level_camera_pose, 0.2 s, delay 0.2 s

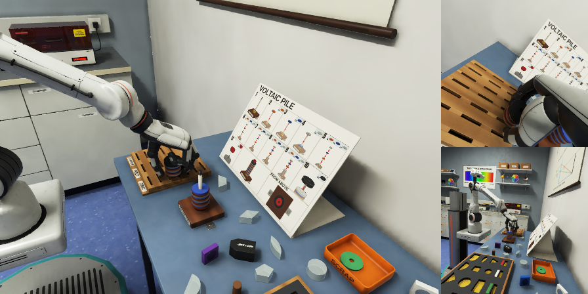R -139 527 733, 0 100 -1, 91 0 41, 51, tips 22 29 177, 34 99 178, 9 101 178, -14 57 94, -31 55 84. Camera 576, 1 52 86, 100 -2 0
R465632433500600499591500541051t500500500i500500500m500500500r500500500l500500500

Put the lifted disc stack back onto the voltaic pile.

R465632433500600500591500541042t499506500i500498500m500496500l501500499
